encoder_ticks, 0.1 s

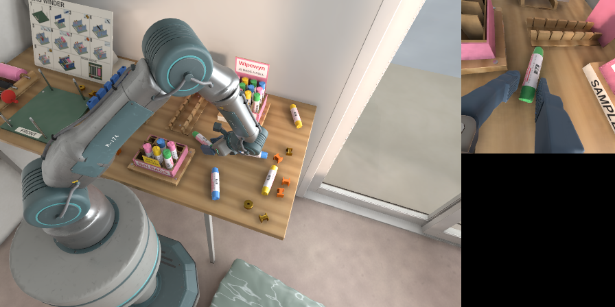R joints 45 46 110 53 57 27, 465 -201 21, 30 64 -70, 90 -43 -1, 34. Torso joints 124. Base. Camera -125 -458 827, 57 18 -80, 33 -94 2
2561,2569,3305,2654,2692,2358,34,124,0,0,2048

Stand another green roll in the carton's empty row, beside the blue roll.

2559,2567,3306,2650,2688,2362,20,124,0,0,2048
